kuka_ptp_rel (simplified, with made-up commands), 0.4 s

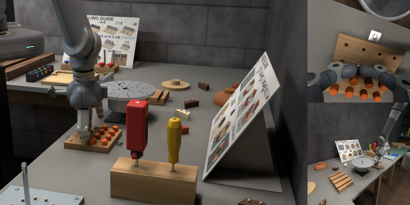R joints 7 40 11 121 -15 26 -127, 492 42 31, -5 6 -100, -64 77 8, 3, tips 0 -15 158, 30 117 163, 0 11 160, -30 117 163. Torso joints 785. Camera 1241 -630 478, -57 76 -33, 80 61 3

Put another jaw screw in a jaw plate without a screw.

PTP_REL {A1 1.83, A2 -6.20, A3 2.17, A4 1.14, A5 -0.54, A6 6.03, A7 -2.12}
GRIP(0.0)
SET_thumb({thumb_x 0.0, thumb_y 1.1, thumb_z -0.8})
SET_index({index_x 0.0, index_y -10.0, index_z 6.8})
SET_middle({middle_x 0.0, middle_y -1.2, middle_z -0.2})
SET_ring({ring_x 0.0, ring_y -9.9, ring_z 6.6})
